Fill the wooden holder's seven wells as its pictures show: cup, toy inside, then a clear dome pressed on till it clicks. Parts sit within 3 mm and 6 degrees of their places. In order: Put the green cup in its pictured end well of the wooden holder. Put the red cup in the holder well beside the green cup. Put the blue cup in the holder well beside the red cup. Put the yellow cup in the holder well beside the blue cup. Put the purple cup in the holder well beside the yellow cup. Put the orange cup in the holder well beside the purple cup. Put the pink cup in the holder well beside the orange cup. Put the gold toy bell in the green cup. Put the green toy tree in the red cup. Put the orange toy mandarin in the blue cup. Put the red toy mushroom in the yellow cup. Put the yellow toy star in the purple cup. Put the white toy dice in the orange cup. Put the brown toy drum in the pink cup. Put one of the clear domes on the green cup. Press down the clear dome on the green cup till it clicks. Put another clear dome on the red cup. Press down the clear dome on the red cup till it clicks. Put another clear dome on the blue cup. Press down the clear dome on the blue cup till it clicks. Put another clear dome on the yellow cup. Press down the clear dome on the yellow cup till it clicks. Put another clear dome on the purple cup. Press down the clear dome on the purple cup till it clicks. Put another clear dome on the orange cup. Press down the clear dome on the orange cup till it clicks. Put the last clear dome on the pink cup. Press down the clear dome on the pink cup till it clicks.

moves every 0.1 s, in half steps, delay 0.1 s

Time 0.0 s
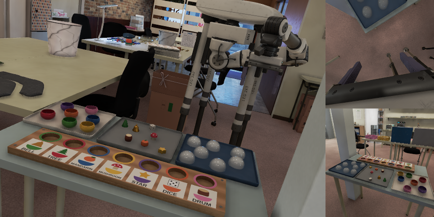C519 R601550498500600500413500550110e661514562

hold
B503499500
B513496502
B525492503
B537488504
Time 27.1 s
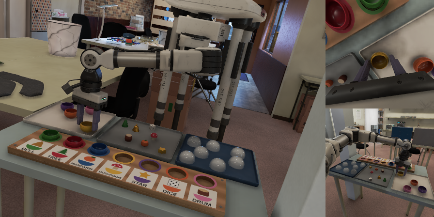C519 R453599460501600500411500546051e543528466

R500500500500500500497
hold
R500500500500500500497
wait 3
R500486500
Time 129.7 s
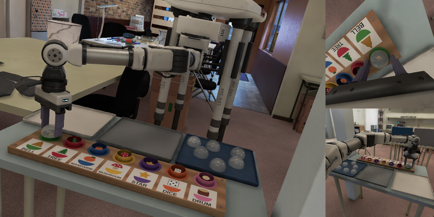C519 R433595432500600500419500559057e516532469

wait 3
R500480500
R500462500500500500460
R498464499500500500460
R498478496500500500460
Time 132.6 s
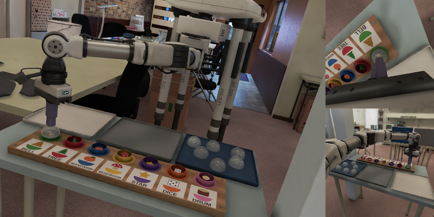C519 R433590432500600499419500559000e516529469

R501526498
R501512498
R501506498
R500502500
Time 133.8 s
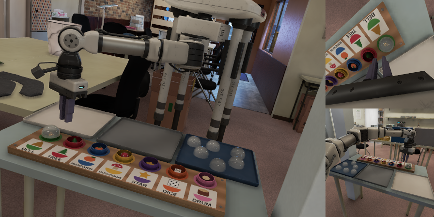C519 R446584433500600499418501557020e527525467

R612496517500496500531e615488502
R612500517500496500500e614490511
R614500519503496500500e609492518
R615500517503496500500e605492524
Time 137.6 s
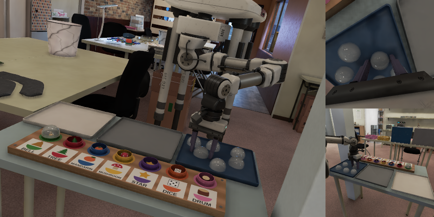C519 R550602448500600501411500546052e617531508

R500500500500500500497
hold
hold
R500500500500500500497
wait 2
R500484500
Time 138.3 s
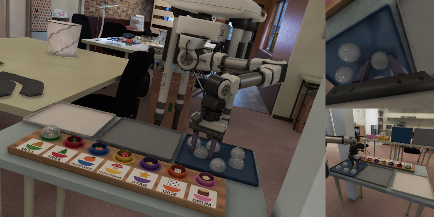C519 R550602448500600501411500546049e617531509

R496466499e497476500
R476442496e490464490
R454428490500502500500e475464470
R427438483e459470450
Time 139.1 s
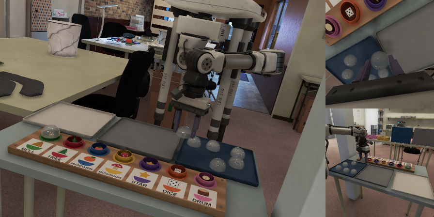C519 R529585443501600501412500548049e604521494

R388498475499504502500e419504434
R389500474e411504438
R389500474500502500500e407502445
R391500475500504500500e407506452
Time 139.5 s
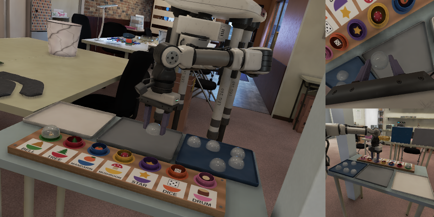C519 R505584438501600501413500549049e586521480

R391500475499504502500e402502459
R391500475499504502500
R388500475
R390506477498504499500
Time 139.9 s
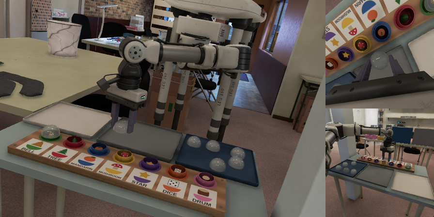C519 R481584433501600501414500552049e564522470

R393510474
R408518478499502502500e404512491
R427524483499504502500
R455526488
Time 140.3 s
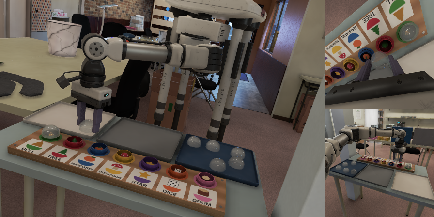C519 R458587428501600501415501553049e540526466

R479524495
R495514497
hold
hold
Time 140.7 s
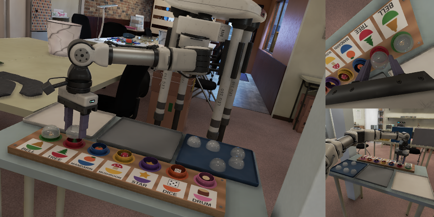C519 R452591427501600500416501555049e534529466

hold
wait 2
R500508500500500500496
R500516500500500500509
R500516500
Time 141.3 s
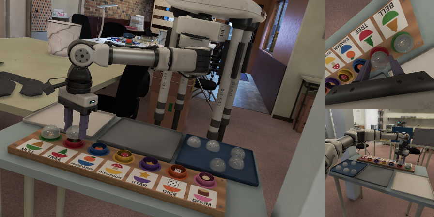C519 R452592427501600500416501555049e534529466

R500510500
hold
hold
hold
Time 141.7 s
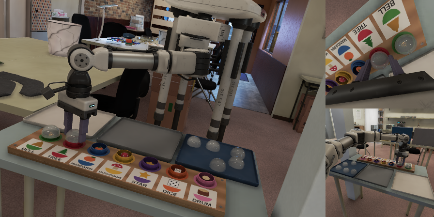C519 R452594427501600500416501555050e534530466

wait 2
R500502500
R500504500
R500504500
R500504500
hold
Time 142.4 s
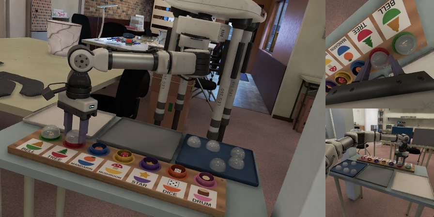C519 R452595427501600500416501555050e534531466

hold
hold
R500500500500500500510
R500500500500500500507
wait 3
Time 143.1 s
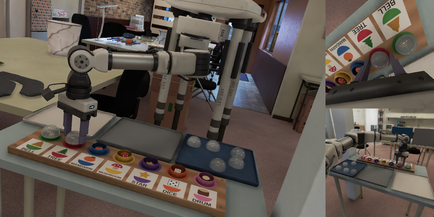C519 R452595427501600500416501555057e534531466

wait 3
R500480500
R500462500500500500460
R500464500500500500460
R498478499500500500460
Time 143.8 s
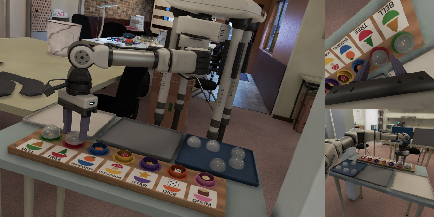C519 R452590427501600500416501555057e534528466

R498490499
R500496500500500500473
hold
R500500500500500500483
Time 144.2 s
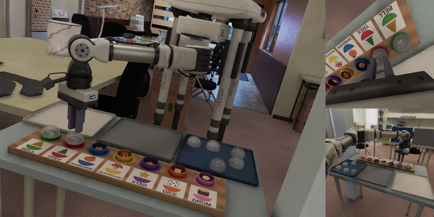C519 R452588427501600500416501555017e534528466

hold
hold
hold
hold
hold
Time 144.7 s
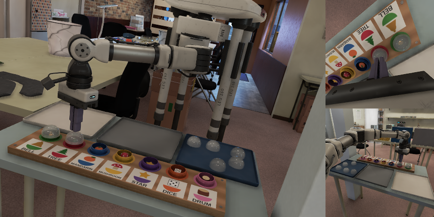C519 R452588427501600500416501555000e534528466

R500504500e502496501
R500508500e502496501
R500510500
R500508500
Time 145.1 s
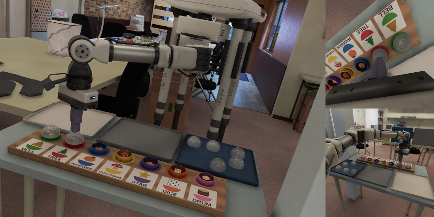C519 R452589427501600500416501555000e534527466

hold
hold
R500516500
R500526500
R500534500
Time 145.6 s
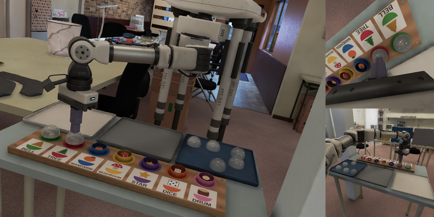C519 R452590427500600499416501555000e534528466

R500540500
R500540500
R500538500
R500526500
R500514500
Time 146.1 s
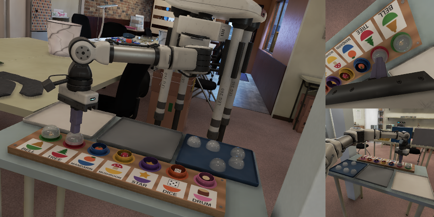C519 R452590427500600499416501555000e534528466

R500508500
R500504500
hold
hold
R505490503
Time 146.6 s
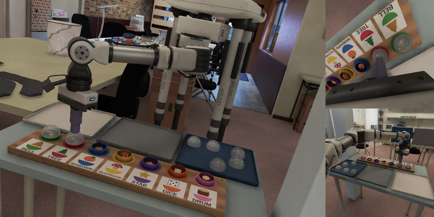C519 R452590427501600500416501555000e534528466

R514478508500502500540e520480502
R543470518500506500540e552474502
R574472530500512500540e587476505
R593482538502516501540e604482509
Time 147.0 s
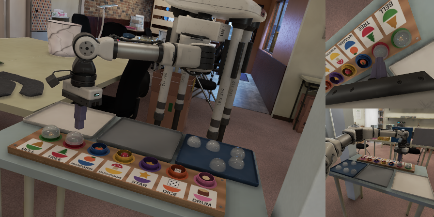C519 R456586429501600500417501556000e539525466

R600490543502518501540e612486517
R601496544501518498537
R601500544501518498500
R601500544501518498500e604496536
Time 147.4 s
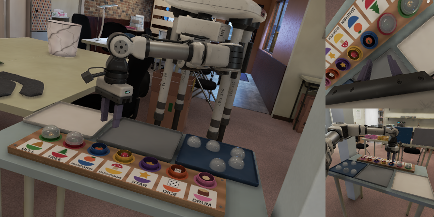C519 R477583437500600500425500566051e562522470

R603502545501518498500e601494544
R603500545501518498500e599498550
R602500542502518501500e595500556
R602502542502518501500
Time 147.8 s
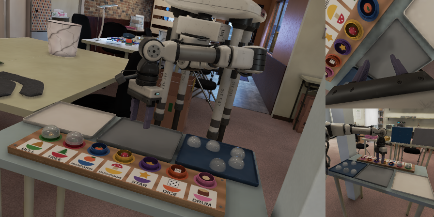C519 R499583447500600499435501576059e584521479

R603502545501518498500
R601502544501518498500
R601504544501518498500e579506582
R601508544501518498500e575506589
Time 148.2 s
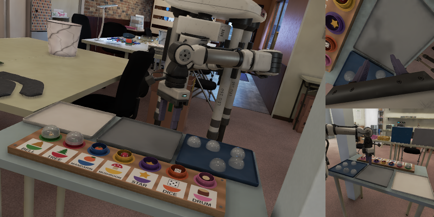C519 R521583456500600500446500584059e604523494

R598514541501518498500e568512591
R581526534502518501500e551524577
R562536526502518501500e536528560
R539534515501514498500e520520534
